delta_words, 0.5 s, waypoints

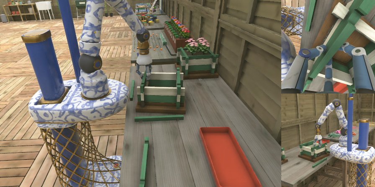R 1 507 1090, 1 100 0, 99 -1 -15, 29, tips 0 -13 148, 23 15 147, -22 15 147. Base. Camera 661, -3 49 87, 100 5 0

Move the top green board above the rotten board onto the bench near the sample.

R up 21 close 16t500515493i496489497m503490497 B500500500
